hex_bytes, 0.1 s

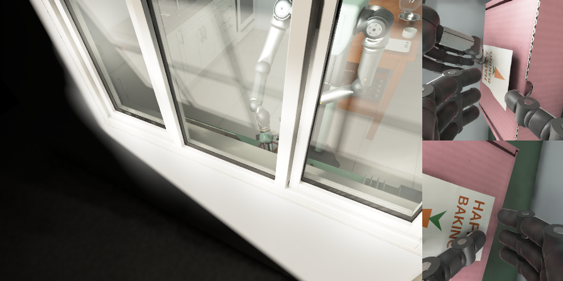R 200 1264 1044, 12 86 -50, -22 -47 -86, 12, tips 0 -16 145, 23 13 146, 0 13 146, -23 14 147. L 290 1254 1139, -63 38 -68, 22 92 32, 24, tips 0 22 145, 23 -20 147, 0 -20 147, -23 -21 147. Base. Camera 1365, -8 72 69, 99 11 0

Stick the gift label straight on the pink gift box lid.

800800800800800800D8F8008008008008008008008008008008008008018007F5800800800CE8800800800800800800800800800800800800800800800
